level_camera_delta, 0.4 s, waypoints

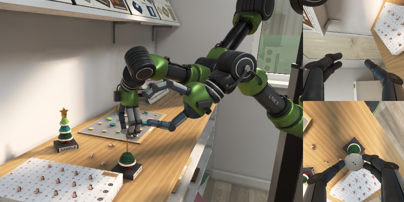R -67 311 770, 0 100 0, 53 0 -85, 40, tips 0 -28 145, 12 28 146, -12 29 147. L 6 173 569, -96 13 -26, 13 99 3, 53, tips 0 35 145, 12 -35 146, -12 -35 146. Base. Camera 1265, 1 26 96, 100 -4 0

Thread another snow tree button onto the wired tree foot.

R500512500500500500485t500515496i500488497m500485496 L500500500500500500501t500500500i500500500m500500500 B500500500
